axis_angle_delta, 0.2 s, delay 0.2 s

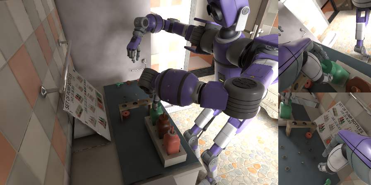R 394 -361 1065, 0 -1 -100, 84 54 0, 10, tips 15 29 124, 15 65 125, 6 43 74, -10 40 65. L 443 4 990, 0 -1 -100, 60 80 -1, 36, tips 16 -19 124, 25 -70 125, 6 -71 125, -10 -43 56. Base. Camera 744 548 1497, -30 -76 -57, -92 40 -5

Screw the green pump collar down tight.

right position: 0.0 0.0 0.0; rotation: 0.99 -0.09 0.10 0.1; gripper: 1.0; thumb: 0.0 0.0 0.0; index: 0.0 0.0 0.0; middle: 0.0 0.0 0.0; ring: 0.0 0.0 0.0
left position: 0.1 0.0 0.0; rotation: 0.00 -0.01 -1.00 45.0; gripper: 2.2; thumb: 0.1 -2.0 -0.5; index: -0.2 1.2 -0.3; middle: 0.0 0.9 -0.3; ring: 0.0 0.1 0.1
base: 0.0 0.0 0.0
